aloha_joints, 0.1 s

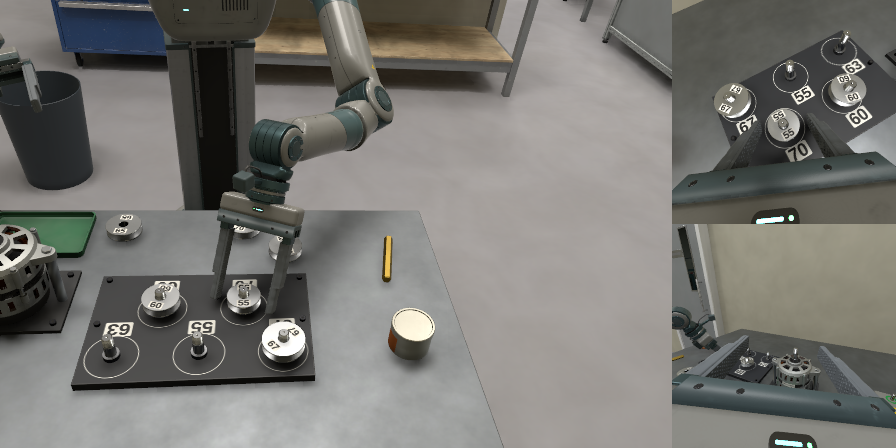R joints 12 101 -53 143 -55 -49 -43, 515 -405 257, 97 21 -7, 20 -97 -12, 128. L joints 54 7 -52 76 -144 75 17, 784 -47 37, 46 -29 -84, -53 -85 0, 85. Torso joints 697. Camera 1419 -130 718, -73 27 -63, 28 96 8
[0.950, 0.120, -0.904, 1.323, -2.518, 1.310, 0.304, 0.66, 0.213, 1.763, -0.927, 2.490, -0.953, -0.853, -0.743, 1.00, 0.697]

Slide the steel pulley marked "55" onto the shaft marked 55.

[0.951, 0.118, -0.909, 1.321, -2.524, 1.313, 0.305, 0.35, 0.213, 1.763, -0.927, 2.490, -0.953, -0.853, -0.743, 1.00, 0.697]
